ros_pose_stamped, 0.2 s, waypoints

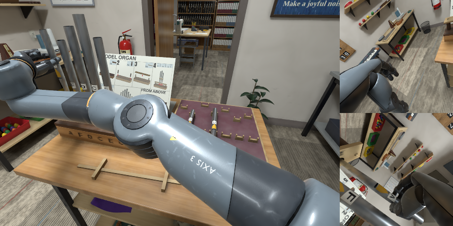R 819 79 322, 71 -70 2, 70 71 -2, 15, tips 17 31 123, 25 63 124, 6 63 124, -14 43 57. L 458 442 287, 1 0 -100, -95 -31 -1, 68, tips 17 -4 124, 27 -89 125, 6 -89 125, -13 -40 66. Base. Head -25 33. Camera 131 -38 475, 76 -36 -54, -43 -90 0
right_pose: {position: {x: 0.8185, y: 0.0787, z: 0.3219}, orientation: {x: 0.258, y: 0.651, z: -0.276, w: 0.659}}
right_gripper: {position: 0.0147}
right_thumb: {thumb_x: 0.0166, thumb_y: 0.0314, thumb_z: 0.1230}
right_index: {index_x: 0.0249, index_y: 0.0626, index_z: 0.1242}
right_middle: {middle_x: 0.0056, middle_y: 0.0627, middle_z: 0.1241}
right_ring: {ring_x: -0.0135, ring_y: 0.0425, ring_z: 0.0570}
left_pose: {position: {x: 0.4581, y: 0.4424, z: 0.2874}, orientation: {x: -0.810, y: 0.587, z: -0.005, w: 0.003}}
left_gripper: {position: 0.0680}
left_thumb: {thumb_x: 0.0169, thumb_y: -0.0045, thumb_z: 0.1236}
left_index: {index_x: 0.0274, index_y: -0.0890, index_z: 0.1248}
left_middle: {middle_x: 0.0056, middle_y: -0.0891, middle_z: 0.1248}
left_ring: {ring_x: -0.0131, ring_y: -0.0402, ring_z: 0.0662}
base: {forward: 0.0000, left: 0.0000, turn_left: 0.000}
head: {pan: -0.441, tilt: 0.572}

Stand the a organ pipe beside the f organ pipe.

right_pose: {position: {x: 0.8200, y: 0.0763, z: 0.2935}, orientation: {x: 0.262, y: 0.651, z: -0.275, w: 0.657}}
right_gripper: {position: 0.0001}
right_thumb: {thumb_x: 0.0199, thumb_y: 0.0571, thumb_z: 0.1128}
right_index: {index_x: 0.0240, index_y: 0.0501, index_z: 0.1200}
right_middle: {middle_x: 0.0056, middle_y: 0.0506, middle_z: 0.1191}
right_ring: {ring_x: -0.0133, ring_y: 0.0418, ring_z: 0.0575}
left_pose: {position: {x: 0.4579, y: 0.4419, z: 0.2877}, orientation: {x: -0.810, y: 0.587, z: -0.005, w: 0.003}}
left_gripper: {position: 0.0679}
left_thumb: {thumb_x: 0.0170, thumb_y: -0.0041, thumb_z: 0.1235}
left_index: {index_x: 0.0278, index_y: -0.0896, index_z: 0.1248}
left_middle: {middle_x: 0.0056, middle_y: -0.0895, middle_z: 0.1248}
left_ring: {ring_x: -0.0133, ring_y: -0.0403, ring_z: 0.0657}
head: {pan: -0.438, tilt: 0.574}
